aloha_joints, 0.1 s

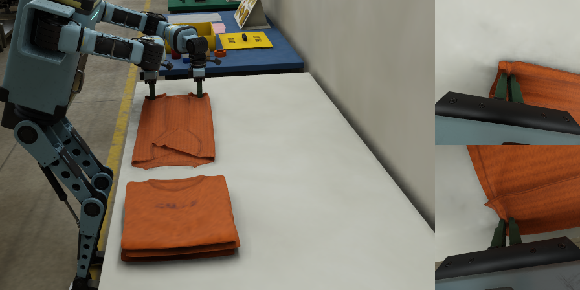R joints 92 -9 -101 89 71 -81 100, 326 135 817, 0 2 -100, 0 -100 -2, 8. L joints 87 27 -82 84 69 -84 57, 526 132 817, 1 -1 -100, 1 -100 1, 6. Torso joints 451. Base. Camera 528 -2080 1584, 3 91 -41, 100 -4 -3
[1.524, 0.464, -1.436, 1.460, 1.210, -1.460, 0.996, 0.05, 1.609, -0.156, -1.759, 1.545, 1.237, -1.419, 1.751, 0.08, 0.451, 0.000, 0.000, 0.000]

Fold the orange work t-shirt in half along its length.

[1.521, 0.456, -1.438, 1.455, 1.206, -1.457, 0.999, 0.01, 1.605, -0.153, -1.766, 1.546, 1.234, -1.420, 1.751, 0.07, 0.450, 0.000, 0.000, 0.000]
